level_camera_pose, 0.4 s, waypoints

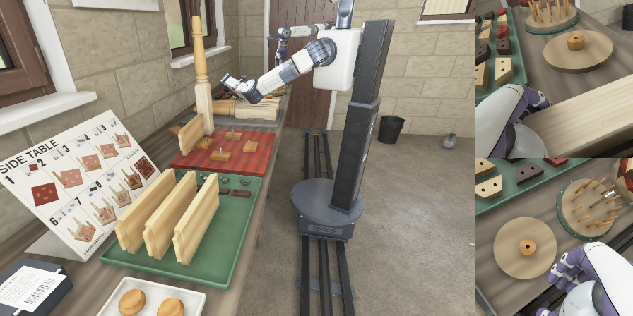R 278 288 1803, 2 84 -54, -15 54 83, 33, tips 15 23 124, 21 71 126, 4 71 125, -13 71 122, -28 73 109. L 48 486 1661, 41 91 -9, -23 0 -97, 54, tips 16 -12 125, 21 -81 125, 4 -81 125, -13 -81 122, -27 -79 109. Base. Camera 1284, -2 47 88, 100 3 0
R569572701502584446485554583033t500500500i500500500m500500500r500500500l500500500 L512622665541591491477500403054t500500500i500500500m500500500r500500500l500500500 B500500500

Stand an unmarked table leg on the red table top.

R570572701502584446485554583033 L514610665541591491477500403039t503459488i500523495m500514497r501506499l500501500
